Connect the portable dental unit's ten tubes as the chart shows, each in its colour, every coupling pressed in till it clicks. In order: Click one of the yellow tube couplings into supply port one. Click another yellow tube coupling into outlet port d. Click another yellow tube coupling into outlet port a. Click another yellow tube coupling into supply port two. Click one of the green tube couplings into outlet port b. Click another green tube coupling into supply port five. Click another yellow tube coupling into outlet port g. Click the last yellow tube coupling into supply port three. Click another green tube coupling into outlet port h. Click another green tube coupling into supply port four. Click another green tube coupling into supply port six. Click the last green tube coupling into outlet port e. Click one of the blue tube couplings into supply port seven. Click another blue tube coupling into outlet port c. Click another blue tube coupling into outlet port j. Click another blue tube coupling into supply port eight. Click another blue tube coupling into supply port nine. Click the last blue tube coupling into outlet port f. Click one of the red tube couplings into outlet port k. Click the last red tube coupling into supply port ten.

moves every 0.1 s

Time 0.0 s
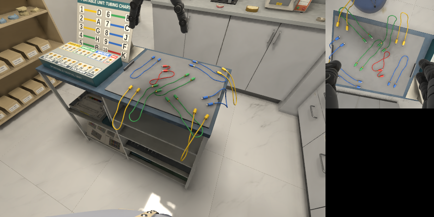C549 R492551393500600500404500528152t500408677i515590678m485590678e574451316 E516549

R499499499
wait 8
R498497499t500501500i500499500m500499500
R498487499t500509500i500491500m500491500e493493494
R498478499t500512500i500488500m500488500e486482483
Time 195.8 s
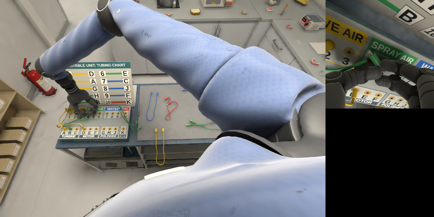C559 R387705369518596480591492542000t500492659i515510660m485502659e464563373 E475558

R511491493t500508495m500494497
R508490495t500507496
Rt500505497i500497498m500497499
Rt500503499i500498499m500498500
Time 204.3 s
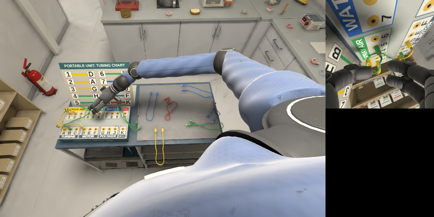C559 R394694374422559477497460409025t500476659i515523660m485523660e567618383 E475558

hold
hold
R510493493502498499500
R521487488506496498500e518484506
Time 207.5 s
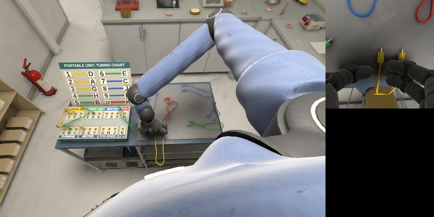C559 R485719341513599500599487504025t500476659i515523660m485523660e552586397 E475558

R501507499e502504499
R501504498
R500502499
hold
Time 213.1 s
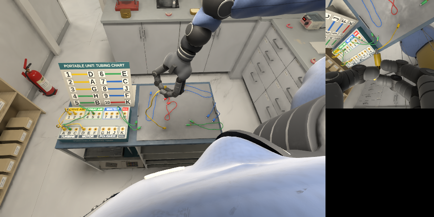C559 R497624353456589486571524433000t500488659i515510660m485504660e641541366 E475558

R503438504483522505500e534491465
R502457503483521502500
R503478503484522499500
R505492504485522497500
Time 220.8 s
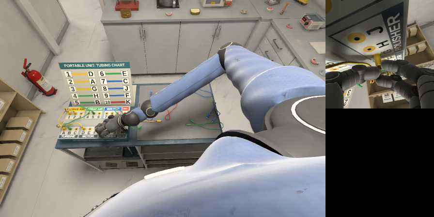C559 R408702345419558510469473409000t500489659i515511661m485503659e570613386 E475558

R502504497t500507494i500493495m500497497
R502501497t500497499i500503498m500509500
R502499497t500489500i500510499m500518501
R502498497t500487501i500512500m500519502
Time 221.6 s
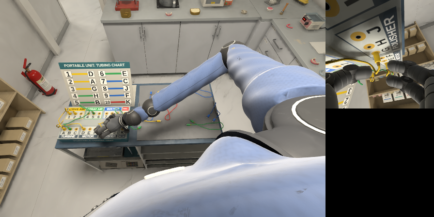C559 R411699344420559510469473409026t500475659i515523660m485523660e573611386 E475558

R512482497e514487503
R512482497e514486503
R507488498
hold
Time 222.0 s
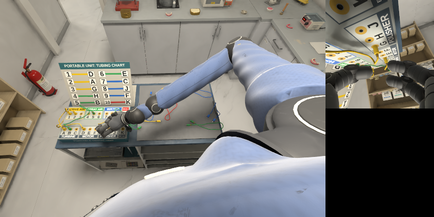C559 R415693344420559510469473409025t500476659i515523660m485523660e577607387 E475558

hold
hold
hold
R511493504501499498500
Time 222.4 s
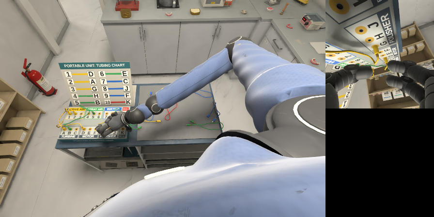C559 R415693344420559510469473409025t500476659i515523660m485523660e578607387 E475558

R523487509502498494500
R535486512503496488500e516455514
R543489515504494482500e510442519
R550493516504491477500e504439518
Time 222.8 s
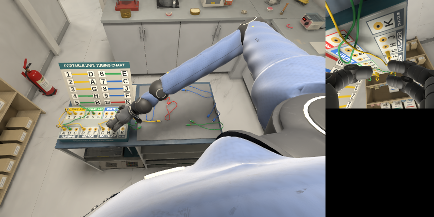C559 R432688350432573508471484405025t500476659i515523660m485523660e584591392 E475558

R555496516504490475500e499440516
R558499517504489474500e493443514
R558503516503489473500e486450513
R556512516502488473500e479461511
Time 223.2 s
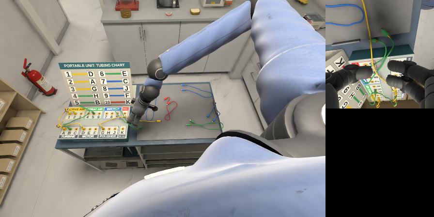C559 R458690358461592504484498401025t500476659i515523660m485523660e584568397 E475558

R551521515501488473500e470475510
R541531512500489475500e458489509
R530538508500490477500e451502509
R517536504500492482500e454509507
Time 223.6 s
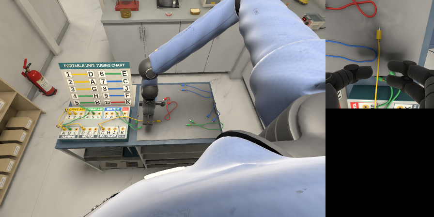C559 R475705363492600501501501400025t500476659i515523660m485523660e570563400 E475558

R508529502499494488500e465512503
R504517500e481507501
Re493503500
R500499498501500499500
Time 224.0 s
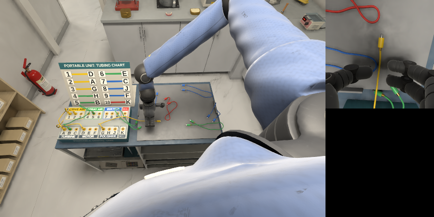C559 R478711363499600500504500400025t500476659i515523660m485523660e561566401 E475558

hold
R500500499
R505504500500501500500
R511509500500503500500
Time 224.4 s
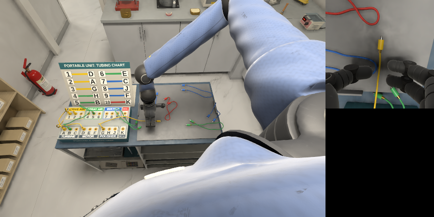C559 R479713363500600500503500400025t500476659i515523660m485523660e561567401 E475558

R515513501500504500500
R515515501500503500500
R510515499
R502512498
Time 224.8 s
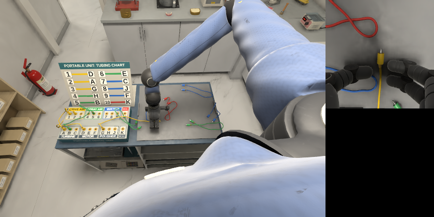C559 R484720364500600499500499400025t500476659i515523660m485523660e566571400 E475558

R499507499
R499504499
hold
hold
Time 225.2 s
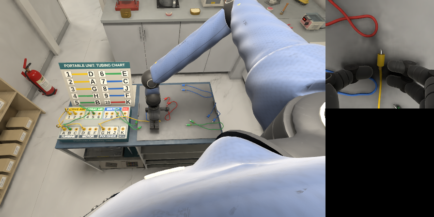C559 R484722364500600499500499400025t500476659i515523660m485523660e566573399 E475558

hold
Rt500506500i500495500m500495500
hold
Ri500495500
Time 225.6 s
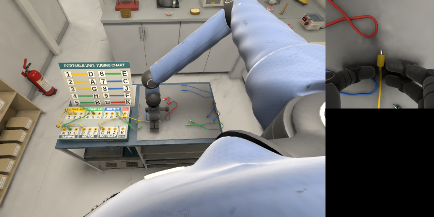C559 R484722364500600500500500400016t500481659i515519660m485519660e566573399 E475558

Rt500503500i500495500m500495500
Rt500503500i500495500m500495500
Ri500495500
Rt500504499i500495500m500495500
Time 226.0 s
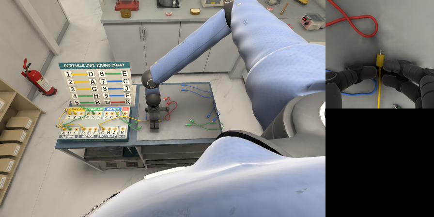C559 R484722364500600500500500400008t500484659i515514660m485514660e566573399 E475558

Rt500504499i500501500m500495500
Rt500504500i500502500m500495500
Rt500504500m500495500
Rt500499500m500495500
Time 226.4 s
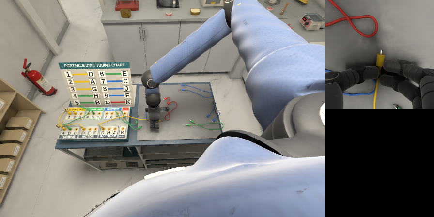C559 R484722364500600500500500400002t500488659i515515660m485509660e566573399 E475558

Rm500495500
Rm500495500
Rt500502499i500498499m500499499
Rt500504498i500497499m500499498
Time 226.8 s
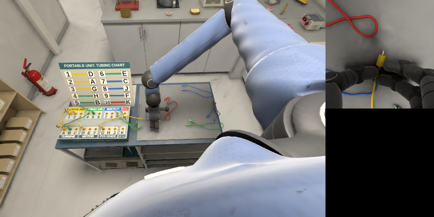C559 R484722364500600500500500400002t500486659i515515660m485506660e566573399 E475558

Rt500505498m500499498
R500498499
R500496499t500503499
R499493499
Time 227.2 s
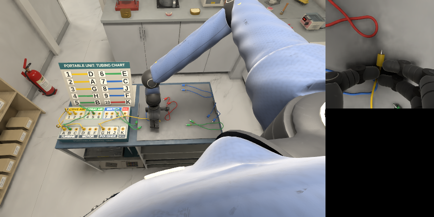C559 R484721364500600500500500400000t500488658i515514660m485507660e566573399 E475558

R499491499
R500487499t500503499i500498499m500497499
R500482498t500503498
R499481498t500504498i500497499e502488501
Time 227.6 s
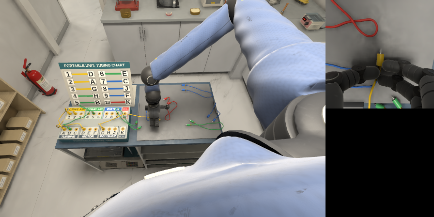C559 R484715364499600500500500400000t500488658i515513660m485506660e568570400 E475558

R499484499m500496498e501489501
R500489499t500505498i500496499e502491501
Rt500505497i500496498m500495497e501496500
Rt500506497
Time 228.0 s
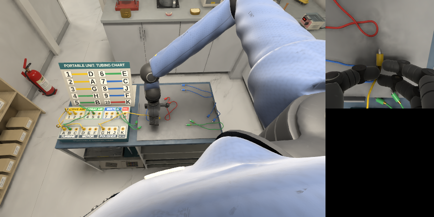C559 R484711364500600500500500400000t500489658i515513660m485506660e567565400 E475558

Rt500505497
Rm500496498
hold
R498493498
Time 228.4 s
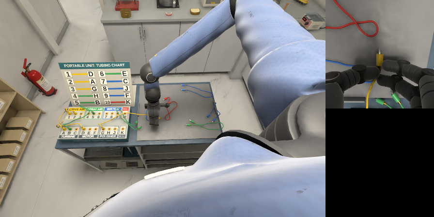C559 R484711364500600500500500400000t500489658i515513659m485505660e567565400 E475558

R494481498500500501500
R487470498499500502500
R479462497498499504500
R471457497497498505500t500506496i500496498
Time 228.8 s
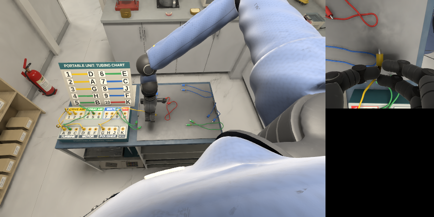C559 R477697363495600498501498400000t500489658i515513659m485505660e568559401 E475558

R464456496496498505500t500507496i500495498m500495497e496476503
R458457495496498506500t500508495i500494497m500494496e490479502
R455458495496497507500t500509495i500493497m500493496e491481502
R455461495496497507500t500510494i500491496m500492496
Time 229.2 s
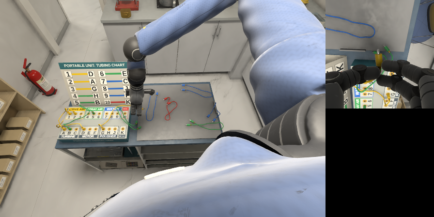C559 R459678361486599492505492400000t500489658i515512659m485505659e564549402 E475558

R454463496496498507500t500511493i500491496m500491495
R451466496496498507500t500512493
R448470496496498507500i500492496m500490495e478492501
R445474498496498507500e476496501
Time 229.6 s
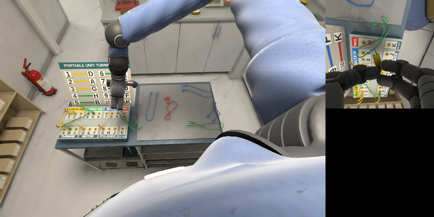C559 R433663360475596484510486401000t500490659i515511659m485505660e551544403 E475558

R444479499497498507500t500512492e475500501
R443483499497498508500i500492496e474504500
R442484499497498508500e474508500
R442486500497498508500e472508499
